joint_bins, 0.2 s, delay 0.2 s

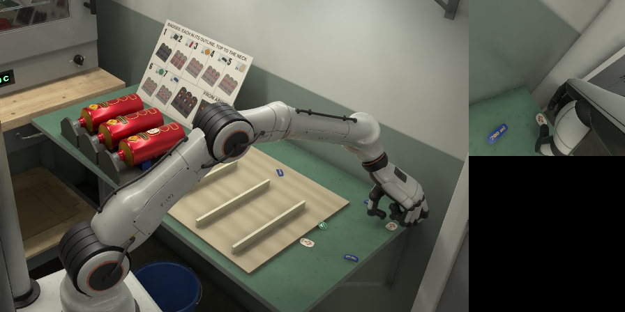R joints 5 46 64 -54 60 56, 835 -160 20, 1 -1 -100, 54 -84 2, 23, tips 24 36 155, 24 97 157, 9 62 106, -14 57 94, -30 55 85. Torso joints 467. Base. Camera -243 -779 949, 53 65 -55, 80 -60 7

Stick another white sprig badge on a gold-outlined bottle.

128 129 129 128 126 130 43 128 128 128 128 128 128 128 128 128 128 128 128 128 128 128 128 128 128 128
